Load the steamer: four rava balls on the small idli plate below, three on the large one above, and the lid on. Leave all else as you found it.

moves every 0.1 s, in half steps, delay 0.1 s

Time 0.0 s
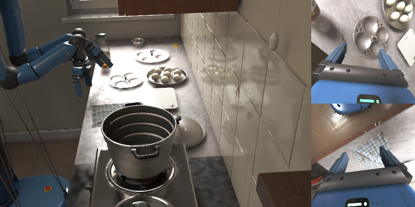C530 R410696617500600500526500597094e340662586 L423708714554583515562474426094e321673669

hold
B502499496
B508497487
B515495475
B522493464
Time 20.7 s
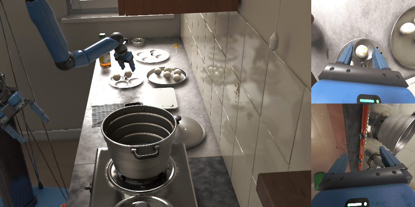C530 R397664489561579491577445533094e317671534 L454718726518591538590500457057e384671649

L586490513502478499500
L590498513502480499500
L590502513502482499500
L589502512504482498500
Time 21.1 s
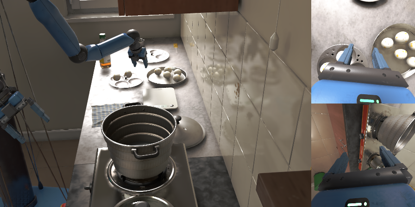C530 R397664489561579491577445533094e317671534 L472716729512590541596500472057e398665657

L586502511504484498500
L582500510502484499500
L570500507502486499500
L541500503
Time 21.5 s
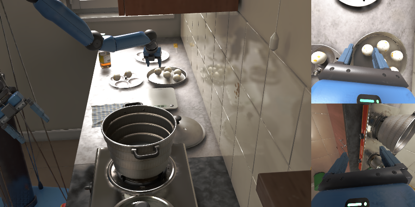C530 R397664489561579491577445533094e317671534 L491716731507589544599500485057e418652664

L511500499500498500500
hold
hold
hold
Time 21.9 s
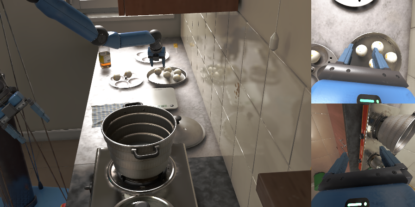C530 R397664489561579491577445533094e317671534 L495716732506589545599500487057e424647666

hold
L500514500
L498526501
L498538501
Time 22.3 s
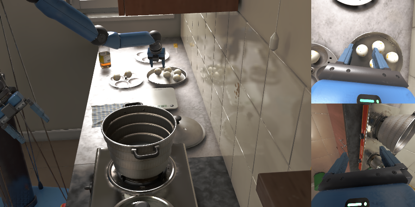C530 R397664489561579491577445533094e317671534 L494718731506589545599500487057e424646666

L498544501
L498536501
L500524500
L502512499
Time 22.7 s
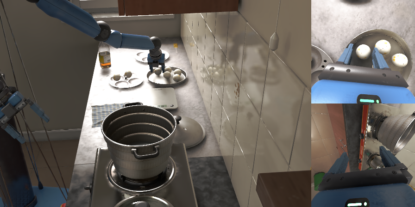C530 R397664489561579491577445533094e317671534 L494726732506589545599500487057e427642668

hold
hold
L498500501500500500480
hold
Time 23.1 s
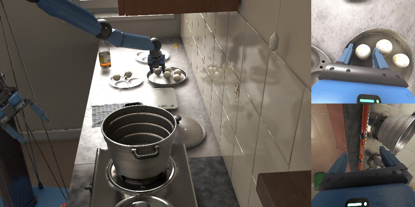C530 R397664489561579491577445533094e317671534 L494727732506589545599500487057e429640669

hold
L500500500
hold
hold
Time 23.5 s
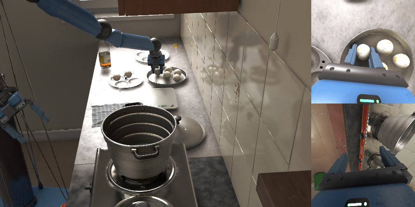C530 R397664489561579491577445533094e317671534 L494728732506589545599500487037e428640669

L497476497
L494454496
L479456483497500499500
L456470467
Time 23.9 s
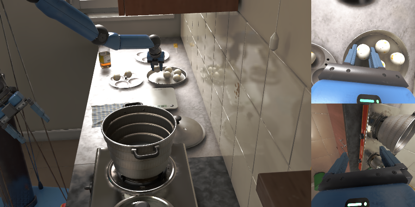C530 R397664489561579491577445533094e317671534 L493721731506589545599500487037e424646667

L438484456498500501500
L426492446496498502500
L419498440
L416500438
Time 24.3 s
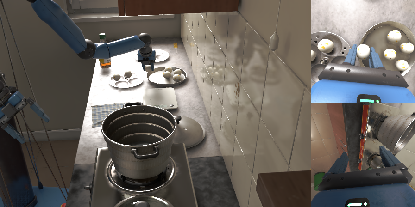C530 R397664489561579491577445533094e318671534 L479718720506590542599500488037e409660657

L415500436
L413502437498500501500
L414502438
L417500439498498501500
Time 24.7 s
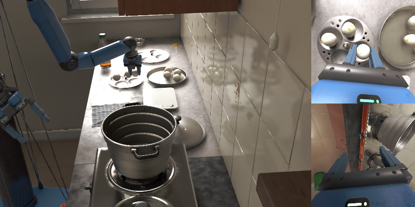C530 R397664489561579491577445533094e317671534 L460718706506591542599500487037e389670645

L426498446496498502500
L454498468
hold
L500502500
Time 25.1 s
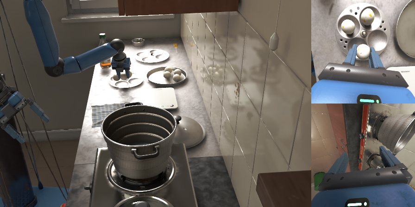C530 R397664489561579491577445533094e317671534 L447717697505591541599500488037e374673637

hold
hold
hold
L486502502
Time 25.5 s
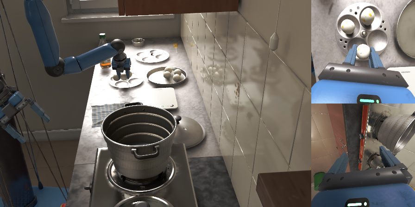C530 R397664489561579491577445533094e317671534 L448718697505591540599500488037e374673637

L475508507
L481526507
L493540503
L498538501
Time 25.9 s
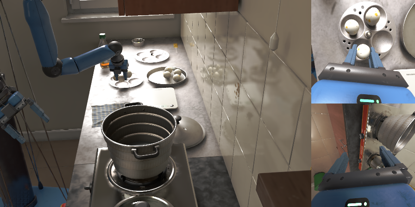C530 R397664489561579491577445533094e317671534 L444722698505591540599500488037e372673636

L500526500500500500514
L499512498
hold
hold
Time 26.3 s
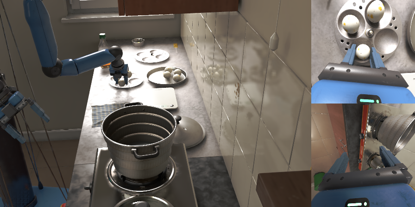C530 R397664489561579491577445533094e317671534 L444727698505591540599500488049e371673636

L500494500500502500500
L501474502502508499500
L508452503504514498507
L533446513504520498500
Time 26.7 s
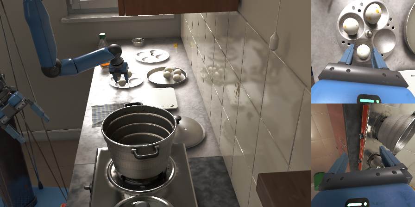C530 R397664489561579491577445533094e317671534 L444723698507591541599500484057e371673635

L562452524505526497500
L585470531505528497500
L599490533504526498500
L605500535504524498500
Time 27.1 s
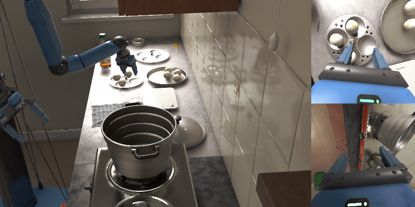C530 R397664489561579491577445533094e317671534 L459714704516589542594499465058e378673640

L604504533505524497500
L603504532505526496500
L603502532505526496500
L604502533505524496500
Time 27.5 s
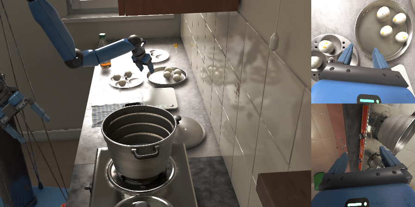C530 R397664489561579491577445533094e317671534 L482715711526588541585499448058e395668648

L603504532505524496500
L597502528505524497500
L581502522504522498500
L547500511501514497500
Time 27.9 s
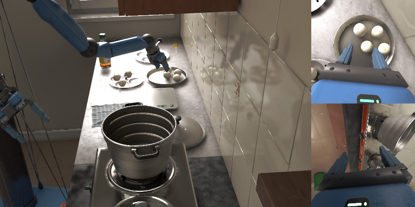C530 R397664489561579491577445533094e317671534 L504716718534586539575500434058e412658657

L512498503501504497500
hold
L497498499
L500502500
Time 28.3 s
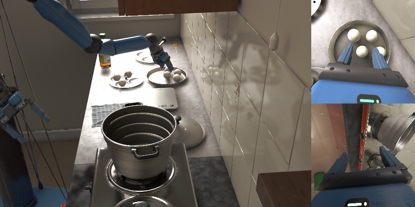C530 R397664489561579491577445533094e317671534 L508716719536585538572500431058e416655660

L500514500
L500526500
L500538500
L500544500
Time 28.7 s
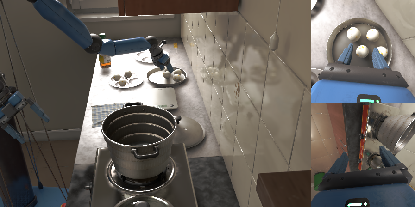C530 R397664489561579491577445533094e317671534 L508720719536585538572500431058e417654660

L499536498
L499524498
L500512500
hold
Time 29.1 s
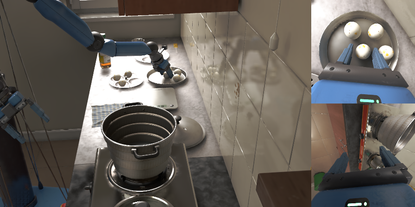C530 R397664489561579491577445533094e317671534 L508727719536585538572500431058e419652661

hold
L498498501500500500479
hold
hold
hold
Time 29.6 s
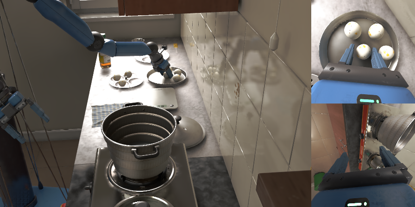C530 R397664489561579491577445533094e317671534 L508727719537585538572500431044e419652661

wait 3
L500500500
hold
hold
L495472498
L485446496498496501500
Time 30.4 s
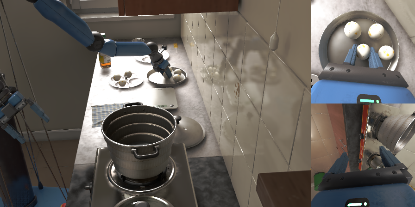C530 R397664489561579491577445533094e317671534 L508727719536585538572500431037e419652661

L451450490495484504500
L415466482492476506500
L398484475492476506500
L396496471494480505500
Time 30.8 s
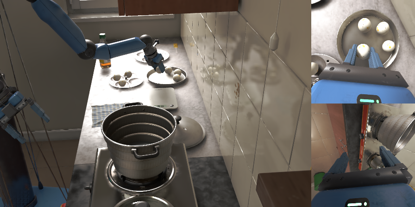C530 R397664489561579491577445533094e317671534 L495717716529588538580499440037e409660656

L395504469494482505500
L395506469494484505500
L401504471494484505500
L412502477495484504500
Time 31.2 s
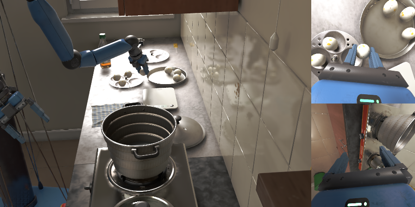C530 R397664489561579491577445533094e317671534 L472718709521590537587499451037e392669648

L446502488497490503500
hold
hold
hold
